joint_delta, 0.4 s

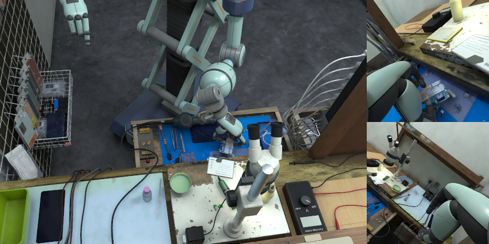R joints 88 43 -79 116 72 -47 25, 524 -10 374, 17 25 -95, 54 79 31, 21, tips 14 22 124, 15 73 125, 6 43 74, -10 40 66. L joints -2 7 16 112 -31 -104 85, 369 463 37, 12 4 -99, 32 -95 0, 25, tips 16 -20 106, 17 -75 107, 6 -45 64, -10 -42 58. Torso joints 392. Camera 1011 662 1103, -48 -29 -83, -59 80 6

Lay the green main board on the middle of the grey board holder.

R499500499500498501501499t500500500i500500500m500500500r500500500 L455548454554586551423485t500497499i500504499m500500501r500500500 T501
